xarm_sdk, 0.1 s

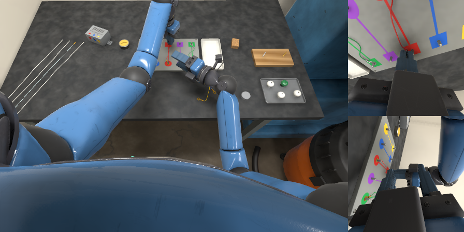R 560 77 116, 54 82 -17, -16 30 94, 50. L 732 141 44, 20 -7 -98, 43 90 3, 3. Camera 89 10 642, 39 7 -92, 17 -98 0
right.set_servo_cartesian([560.0, 77.4, 115.9, 100.0, 17.1, 149.7])
right.set_gripper_position(456)
left.set_servo_cartesian([732.1, 141.2, 44.2, 178.4, 12.3, 154.5])
left.set_gripper_position(29)

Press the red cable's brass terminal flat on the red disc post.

right.set_servo_cartesian([560.1, 77.3, 115.9, 100.0, 17.1, 149.7])
left.set_servo_cartesian([731.4, 149.6, 44.4, 177.8, 11.8, 154.8])
left.set_gripper_position(1)
